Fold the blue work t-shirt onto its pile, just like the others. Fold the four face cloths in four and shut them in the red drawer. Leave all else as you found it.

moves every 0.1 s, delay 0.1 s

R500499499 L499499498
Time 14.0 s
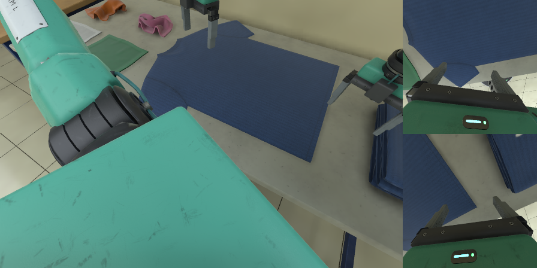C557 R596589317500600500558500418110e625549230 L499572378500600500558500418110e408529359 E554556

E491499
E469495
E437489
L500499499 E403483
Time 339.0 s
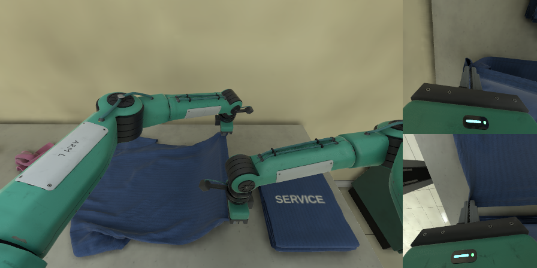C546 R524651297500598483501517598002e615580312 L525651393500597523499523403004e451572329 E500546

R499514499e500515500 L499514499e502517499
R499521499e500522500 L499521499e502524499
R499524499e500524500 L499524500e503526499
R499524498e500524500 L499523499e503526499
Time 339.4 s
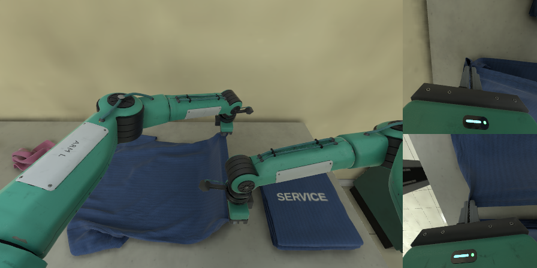C546 R524651297500598483501518598002e615579312 L525651393500597523499523403004e452571329 E500546

R499519498e500521500 L499518499e502522500
R499510498e500513500 L499509499e501514500
hold
hold
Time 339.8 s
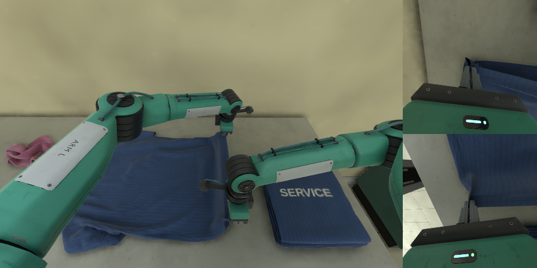C546 R524650296500598483501517598002e615580312 L525650393500597523499523403004e451572329 E500546

hold
L499500499
hold
hold
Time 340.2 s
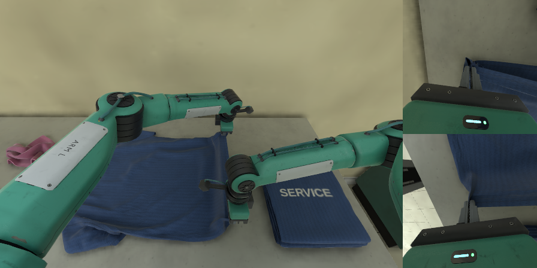C546 R524650296500598483501517598002e615580312 L525651393500597523499523403004e451572329 E500546

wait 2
B500498500
B502489500
B505477500
B507469501
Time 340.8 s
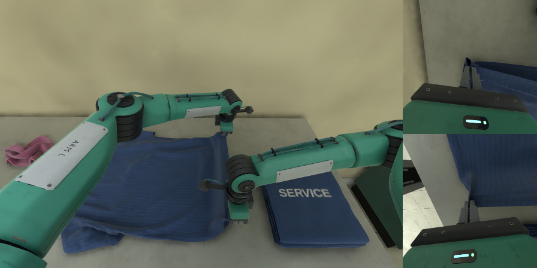C546 R525650297500598483501517598002e617580313 L526650394501597523499523403004e453572330 E500546

B506472501
B503484500
hold
hold
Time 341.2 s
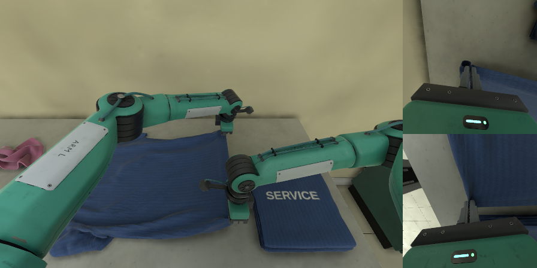C546 R523651296499598482501518598002e612580312 L524651393499597523499523403004e449572329 E500546

hold
hold
hold
hold
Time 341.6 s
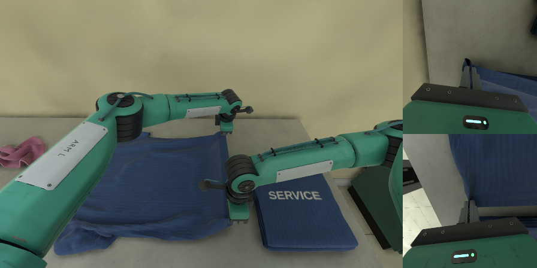C546 R524650297500598483501517598002e615580312 L525651393500597523499523403004e452572329 E500546

hold
hold
hold
hold
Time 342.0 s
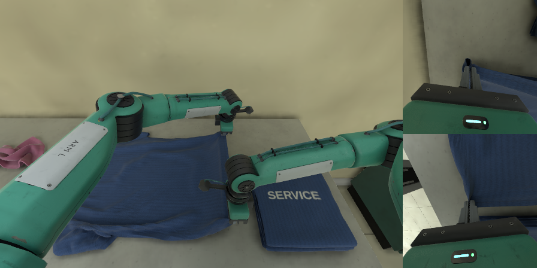C546 R524650296500598483501517598002e615580312 L525651393500597523499523403004e452572329 E500546

hold
R500506498502500500500 L499505498498500500500
R499512497504500500500 L499512497496500500500
R499516496505500500500 L499516497495500500500
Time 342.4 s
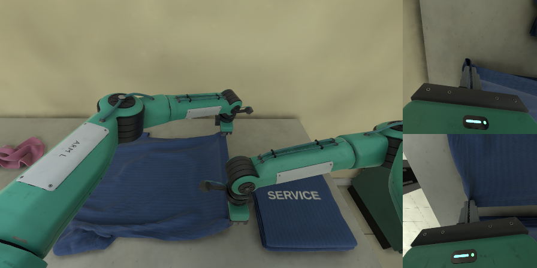C546 R524653296500599485501515599002e615582312 L525653393500598520499520402004e453574329 E500546

R500516496505499500500 L499515498495500500500
R500516497504499500500 L498515498495500499500
R500516497504500500500 L499515498495500499500
R499516496505500500500 L498515498495500500500
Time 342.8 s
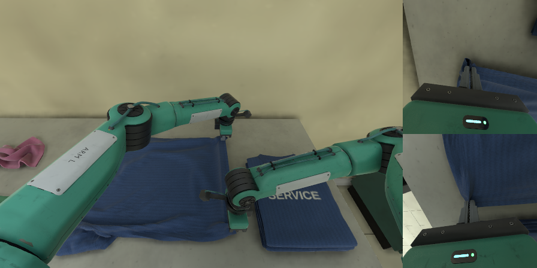C546 R524659296500600491501509600002e614585311 L525659392500599513499513401004e456578328 E500546

R499515496505500500500 L499515497495500500500
R500515496505499500500 L499514498495500500500
R500515497504499500500 L498514498495500500500
R499509497503500500500 L499508498
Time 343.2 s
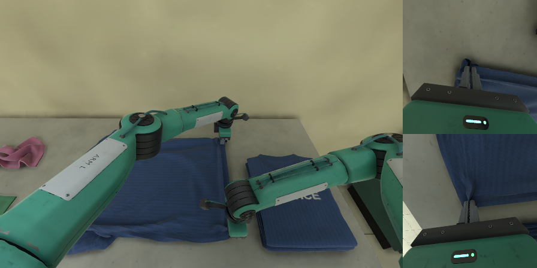C546 R525666295500600499500501600002e613590310 L525667392500600504499504400004e464585324 E500546

R499503498 L499502498
hold
hold
hold
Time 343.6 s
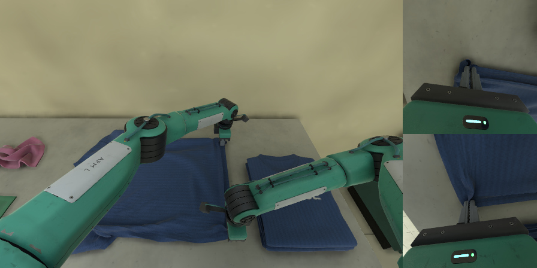C546 R525667295500600500500500600002e613591310 L525667392500600503499503400004e465586324 E500546

hold
R500500499 L499499499
L499500499
hold
R499500498
hold
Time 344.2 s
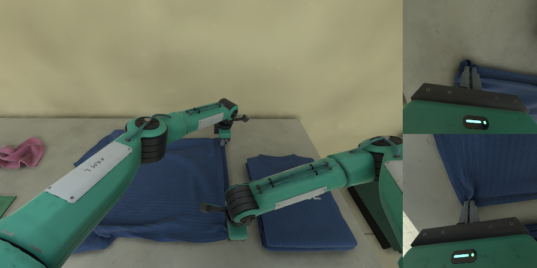C546 R525668295500600500501500600002e613591310 L525668392500600503499503400004e465586324 E500546

R499501499 L498500499
R499500499
R499500499500500499510 L498500499500500500510
R499499499500500499507 L499498498500500500505
R499499499500500500500
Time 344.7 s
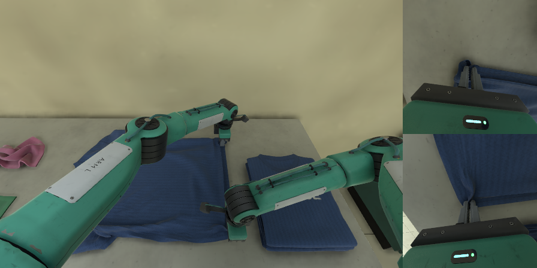C546 R525668295500600500501500600012e613591310 L525668392500600503499503400014e465586323 E500546

R499499498500500500506 L499498499501500500507
R499500497500500500514 L499499500500500500514
R499501496 L498500502
R499500495500500500507 L499501502500500500507
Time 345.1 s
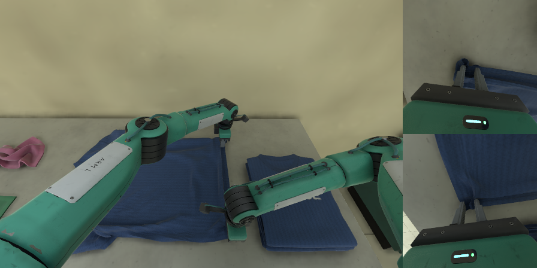C546 R525668294500600500500500600022e613591310 L525668392500600503499503400022e466586323 E500546

R500500494 L499501502
R499500493500500500507 L499500502501500500507
R499500494 L498500503
R499500494500500500507 L499499502500500499508
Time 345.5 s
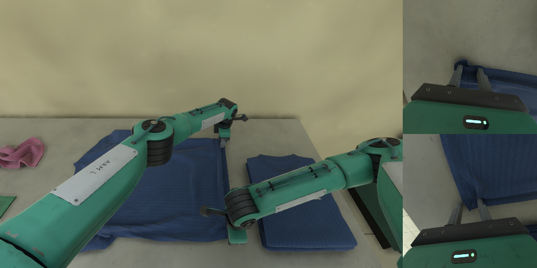C546 R524668292500600500501500600037e612593310 L525669394500600504499504400036e471587321 E500546

R500501495 L499499501
L498500500
R499500498
L498499498501500500497
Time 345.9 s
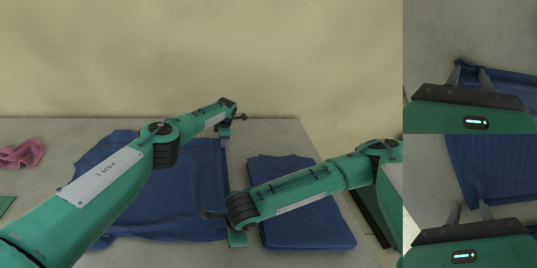C546 R525669291500600500501500600044e612593309 L525669396500600503499503400044e474588320 E500546

L498499498501500500490
hold
L498499499500500500509
hold
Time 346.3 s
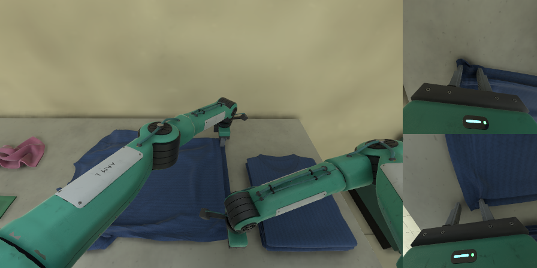C546 R525669291500600500501500600044e612593309 L525669396500600503499503400035e474588320 E500546

hold
hold
hold
hold
R499479505 L499482497
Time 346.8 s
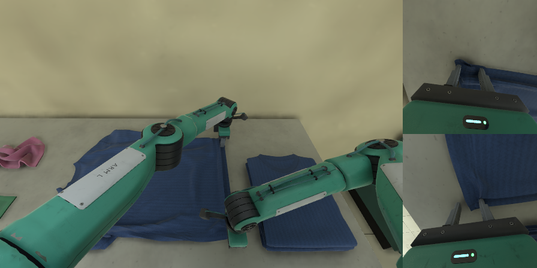C546 R525669291500600500501500600044e612593309 L525669396500600503499503400044e475588319 E500546

R499460510 L499466497
R498455512 L496460498
R499464510 L497467497500499500500
R500475509500502500500 L498475498500497500500
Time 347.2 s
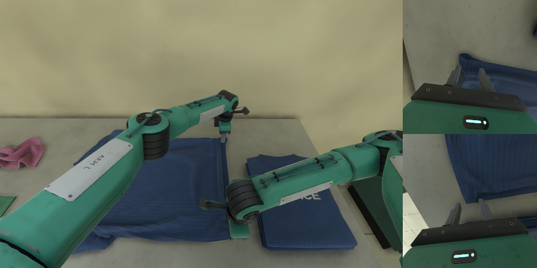C546 R525655294500600500500500600043e614584312 L525657395500600503499503400044e464580325 E500546

R501484508500505500500 L498483498500495500500
R501489508500506499500 L496488498500494500500
R501490508500506499500 L494489498500494500500
R501490508500506500500 L491489498500494499500
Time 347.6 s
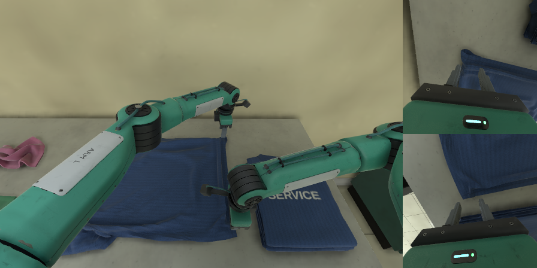C546 R525649298500600500506500600043e615581312 L524651395500600504505504400044e462578326 E500546

R502491508500505500500 L490489498500493499500e490492504
R504491507500505500500 L489489498499493500500
R505492507500506500500 L488490497499494500500
R506492507500506500500 L485491497500494500500
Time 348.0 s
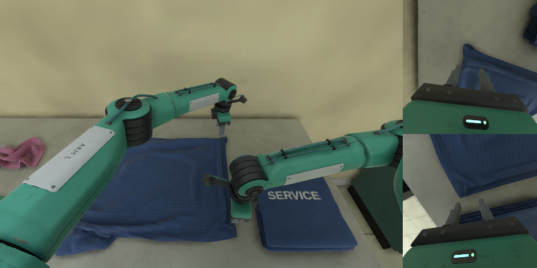C546 R527645302500600500515500599043e618578310 L521647395500600503516503401044e455574329 E500546

R506492508500506499500 L483491498500494500500
R506492508501506499500 L481491498500494500500
R507493507501505500500 L481491497500494499500
R508493506500505500500 L479491497500493499500
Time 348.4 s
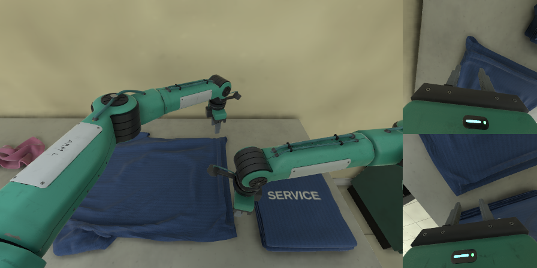C546 R530642305500600500523500597043e622576308 L514643395499600503525503403044e445572330 E500546

R509493506500506500500e509492494 L477492497499493500500
R510494507500506500500 L475493497499494500500
R511494507500506500500 L474493497500494500500e476494500
R511494506500505500500 L472493497500494500500e476493500
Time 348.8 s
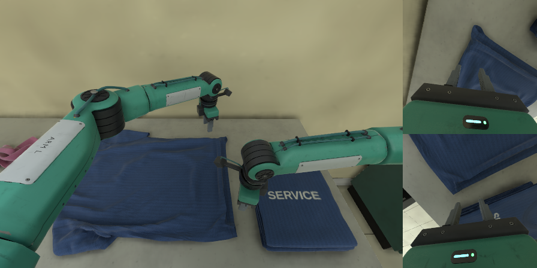C546 R533639308500600500530500595043e625573306 L506641394500600502533502405044e437571331 E500546

R512494506500505499500 L471493497500494500500
R512495506500506499500 L469494497499494500500
R513495506500506500500 L468494497499493500500
R514495505500506500500 L466495497500493500500
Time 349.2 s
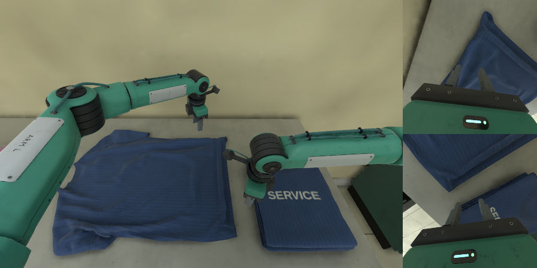C546 R539637311500600500539500592043e631571301 L492638393500600502542502409044e423568330 E500546

R515496505500506500500 L465495497500494500500
R516496505501506500500 L462495496500494500500e471495494
R517496505501505500500 L461495496499494500500e472494493
R517496504500505499500 L460495496499494500500
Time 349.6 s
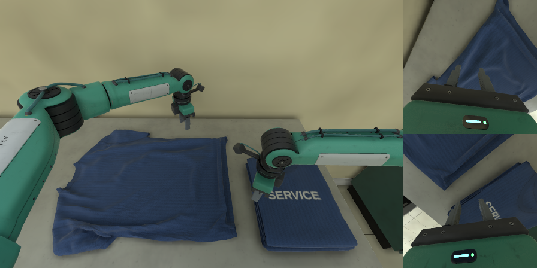C546 R545636313500600500546500589043e636570296 L480637392500600502549502413044e413566328 E500546

R518497504500506499500 L460496496500494499500
R518497504500506500500 L457497496500493500500
R519497504500506500500 L455497496500493500500
R520497503500506500500 L454496496499494500500e472497487
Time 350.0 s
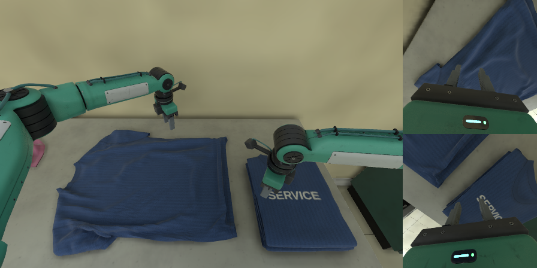C546 R554635316500600500554500584043e643568288 L461635391500600502558502419044e396565323 E500546

R521497503500505499500 L453497496499494500500e472496485
R521497503500505499500 L452497496500494500500e472497485
R522498502500506500500e512497482 L451498496500494500500e474500484
R523498501500506500500 L448498496500493500500e473500482
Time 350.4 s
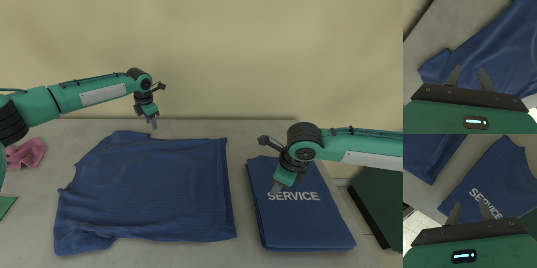C546 R563633317500600500560500580043e648566280 L441634390500600501565501424044e383563316 E500546

R523497502501506500500 L448496496500493500500e474498481
R524500500500505500500 L446499494500494500500e476500482
R525499500500505500500 L445499495499494500500e478501482
R526497501500506499500 L444497496500494500500e480499483
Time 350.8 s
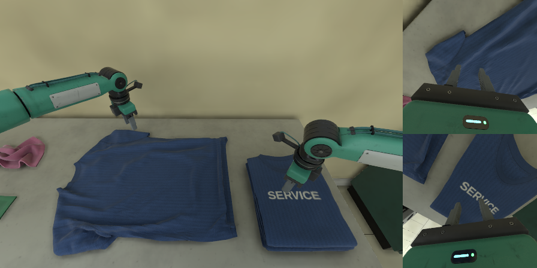C546 R573634318500600500566501575043e653565270 L419634389500600501572501431044e372563308 E500546

R524500500500506499500 L446500495500494500500e482501484
R515499500 L465499497500496500500
R506500499 L487500498
L500498500
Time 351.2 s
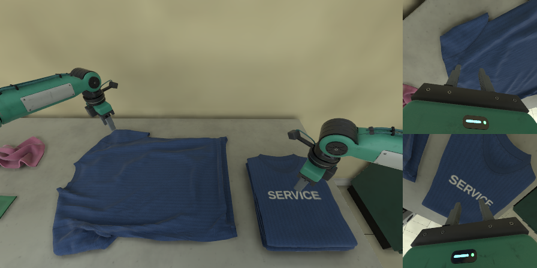C546 R581633318500600500571500570043e656564265 L401633388501600501577500436044e366563303 E500546

R500500499
hold
hold
hold
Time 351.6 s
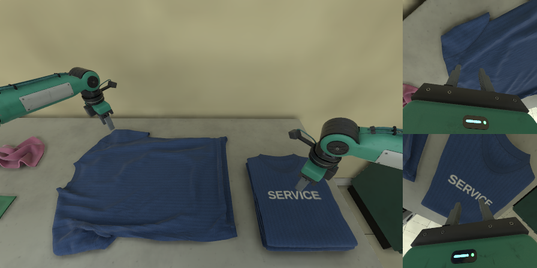C546 R581633318500600500571500570043e655564264 L401633388500600501577500436044e366563302 E500546

L501499499
hold
hold
hold
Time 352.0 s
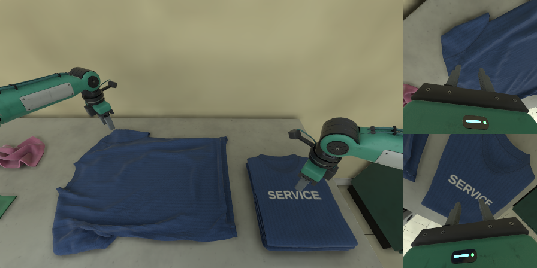C546 R581633318500600500571500570043e656564265 L401633388500600501577500436044e366563303 E500546

hold
B498506500
B494517500
R498498498 B490531500
L495500497 B486542500
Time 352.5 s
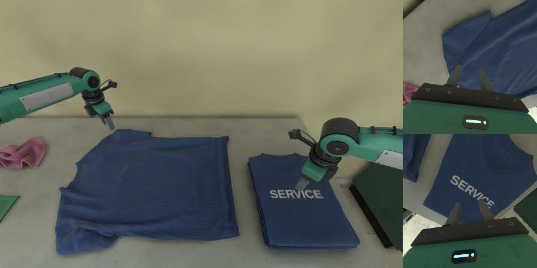C546 R580633318500600500571500570043e653564264 L401633387500600500577501436044e364563302 E500546

B483551501
B481557501
B480562501
B479562500
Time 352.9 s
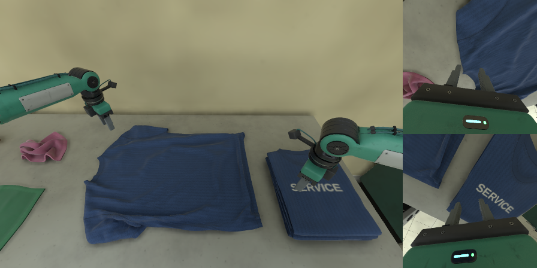C546 R581633318500600500571500571043e655564265 L401633388500600501577500436044e366563303 E500546

B479560501
B481555501
B484549501
B488539500
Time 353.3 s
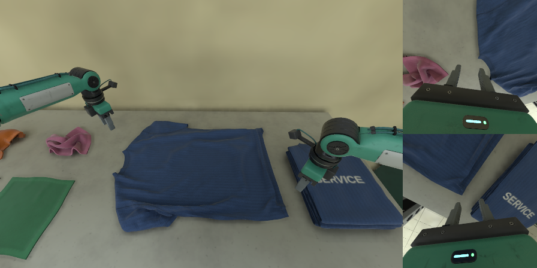C546 R581632318501600500571500570043e657564265 L402633388501600501577500436044e367563303 E500546

B491527500
B495513500
hold
hold
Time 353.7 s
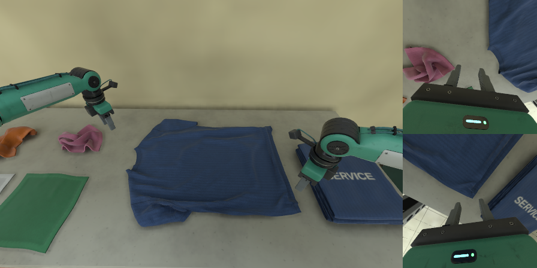C546 R582632318501600500571500570043e657564265 L402633388501600501577500436044e368563303 E500546

R501500499
hold
hold
hold
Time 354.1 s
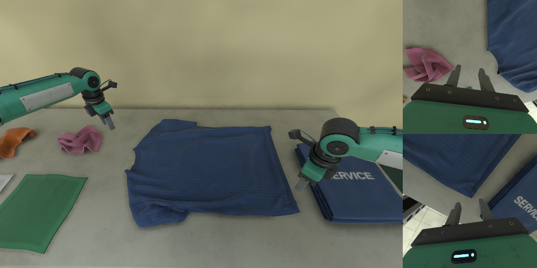C546 R581633318500600500571500570043e656564265 L402633388500600501577500436044e366563303 E500546

hold
hold
B501500500
B509502500
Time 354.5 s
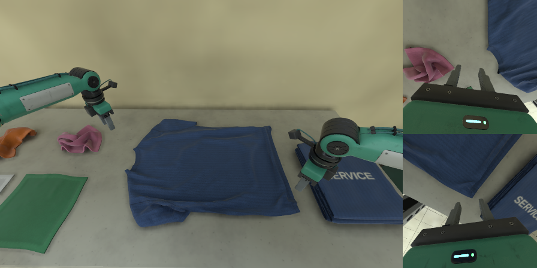C546 R581633318500600500571500570043e655564265 L402633388500600501577500436044e366563303 E500546

B523506500
B535509500
B540510499
B538509499
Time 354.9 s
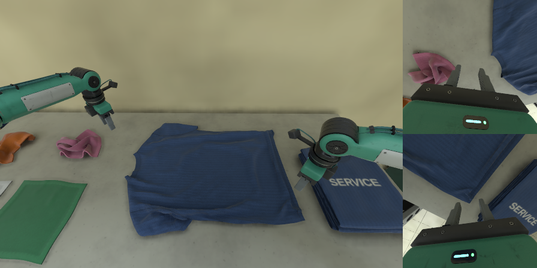C546 R581633319500600500571500571043e655564265 L402634388500600500577500436044e367563303 E500546

B529507500
B514503500
hold
hold
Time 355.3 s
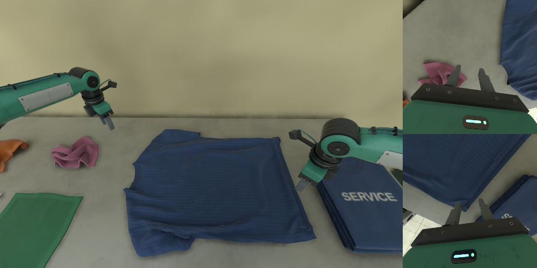C546 R581632317501600500571500571043e656564263 L402633387500600500577500436044e366562301 E500546

hold
hold
hold
hold
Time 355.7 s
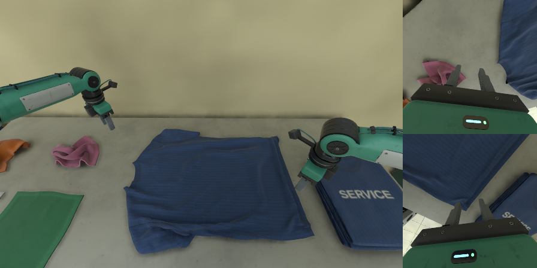C546 R581633318500600500571500570043e656564265 L402633388500600500577500436044e366563303 E500546

hold
hold
hold
hold
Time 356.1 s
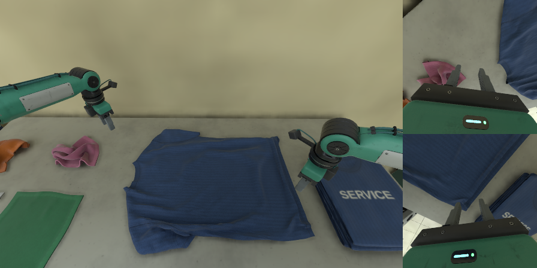C546 R581633318500600500571500570043e656564265 L402633388500600501577500436044e366563303 E500546

R480500497500504500505 L516500504500497500505
R461500493500507500510 L532500508500494500510
R452500491500509500500 L539500510500492500500
R453500492500509500504 L537501510500492500504
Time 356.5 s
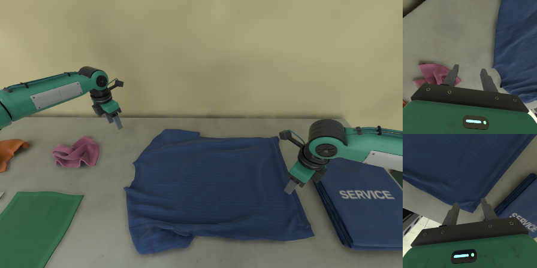C546 R571633317501600500575500566053e653565272 L410633390500600500580500440054e370563306 E500546

R453501490500509501500e474505543 L536501509500492500500e525500518
R455501490500509501505 L535501508500492500505
R456501490500509500500 L534501508500492500500
R457502490500509500505 L533503507500492500505
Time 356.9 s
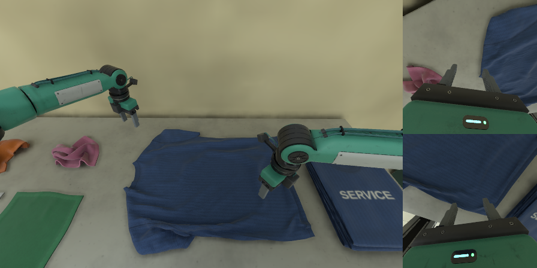C546 R549634313501600499584500554063e639569293 L427635395500600500587500451063e381564315 E500546

R458503490501509501500 L531504507500492500500
R459503490501509501504 L530504507500492500504
R460504489500509500500e464510531 L529504506500492500500
R461504489500509500505e462509529 L528505506501492500505e525503513
